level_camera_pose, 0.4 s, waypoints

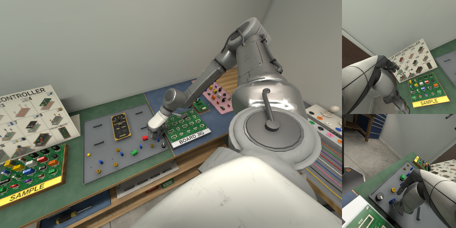R -69 580 354, -3 100 -2, -82 -4 -57, 10, tips 16 32 134, 16 69 136, 7 47 80, -11 44 71. L -599 220 108, 0 100 0, 63 0 -77, 104, tips 9 10 133, 25 -112 135, 6 -113 135, -11 -113 131. Base. Head -39 48. Camera 637, 0 75 66, 100 0 0
R483645339497600498418496443010t500500500i500500500m500500500r500500500 L350555277500600500563500423104t500500500i500500500m500500500r500500500 B500500500 E500500

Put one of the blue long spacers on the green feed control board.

R483653339497600498418496443009 E501500
